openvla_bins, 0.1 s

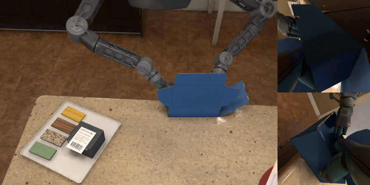R 143 55 1460, 6 96 28, 100 -6 0, 9, tips 15 37 123, 23 64 124, 6 58 124, -10 43 54. L 357 54 1439, 24 94 -24, 97 -24 4, 0, tips 10 -37 124, 24 -53 125, 7 -50 125, -10 -43 56. Base. Camera 1150, -2 -68 -74

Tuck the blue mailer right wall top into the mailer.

128 128 128 128 128 128 1 128 128 128 128 128 128 128 129 128 128 128 128 128 128 128 128 128 128 0 128 128 128 128 128 128 128 128 128 128 128 128 128 128 128
